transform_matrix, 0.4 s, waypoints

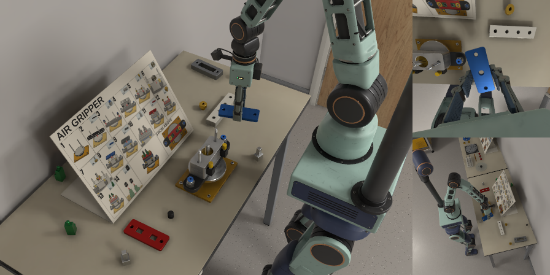R 348 -74 150, 1 -1 -100, 30 -95 1, 47. Base. Camera -53 844 1054, 34 -61 -72, -87 -50 1
matrix: 0.953 0.301 0.005 0.348 0.301 -0.953 -0.006 -0.074 0.003 0.007 -1.000 0.150; gripper: 0.047
base: 0.000 0.000 0.000

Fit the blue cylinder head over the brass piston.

matrix: 0.520 0.854 -0.001 0.356 0.854 -0.520 0.006 0.019 0.005 -0.004 -1.000 0.204; gripper: 0.039
